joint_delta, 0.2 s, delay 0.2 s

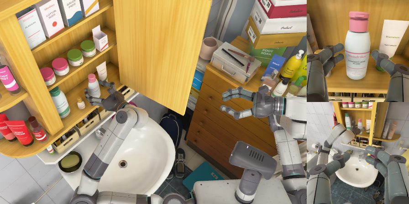R joints 119 -1 -21 116 77 -98 134, 348 90 1448, 33 89 -31, 94 -34 0, 30, tips 0 -24 145, 12 23 147, -12 23 147. L joints 116 87 -50 120 -145 93 -41, 543 560 1297, 71 70 -9, 71 -71 0, 55, tips 0 36 145, 12 -36 146, -12 -36 146. Torso joints 137. Camera -181 400 2213, 57 -7 -82, -6 -100 4

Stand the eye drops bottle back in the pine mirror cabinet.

R500500500500500500500501t500500500i500500500m500500500 L511511519542526533500499t500497500i500503500m500503500
